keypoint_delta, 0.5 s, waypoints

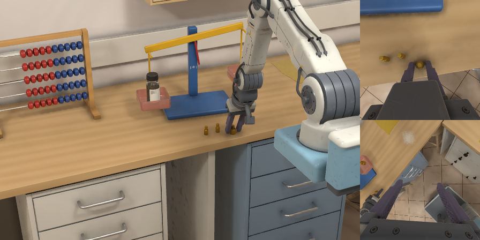R 586 554 1569, -8 93 36, 83 26 -49, 80. L 150 897 1645, -13 89 43, 95 0 30, 26. Camera 916, -1 46 89, 100 2 0

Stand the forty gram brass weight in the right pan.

R500500500 L501474504476501492524500508
